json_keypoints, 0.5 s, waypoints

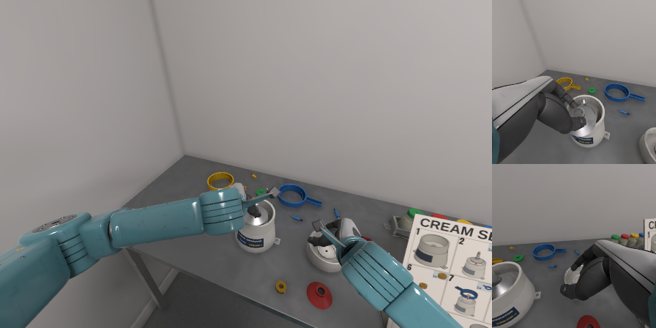R 474 -142 176, 44 43 -79, 70 -71 0, 22, tips 15 21 124, 15 72 125, 6 44 75. L 511 28 211, 29 -46 -84, -85 -53 0, 12, tips 16 -28 124, 15 -65 125, 7 -45 63. Base. Head 6 35. Camera 143 10 616, 81 9 -57, 11 -99 0
{"right": {"points": [421.5, -194.6, 270.3, 459.6, -127.6, 175.9, 488.8, -157.3, 175.8], "thumb": [15.2, 21.3, 124.4], "index": [15.2, 72.4, 125.2], "middle": [6.1, 43.6, 74.8]}, "left": {"points": [477.2, 82.9, 311.8, 498.1, 19.9, 210.6, 524.9, 36.6, 210.7], "thumb": [15.5, -28.3, 124.2], "index": [15.2, -64.8, 125.3], "middle": [6.8, -45.0, 63.5]}, "base": [0.0, 0.0, 0.000], "head": [0.110, 0.611]}

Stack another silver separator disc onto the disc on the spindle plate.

{"right": {"points": [421.5, -194.8, 269.8, 459.5, -127.8, 175.5, 488.8, -157.5, 175.4], "thumb": [15.4, 21.7, 124.3], "index": [15.0, 72.3, 125.1], "middle": [6.0, 43.9, 75.2]}, "left": {"points": [540.1, 80.3, 315.3, 569.4, 22.0, 214.2, 585.9, 33.3, 214.4], "thumb": [16.5, -40.3, 121.1], "index": [16.9, -53.2, 122.2], "middle": [6.8, -45.1, 63.4]}, "base": [0.0, -0.1, 0.000], "head": [0.112, 0.611]}
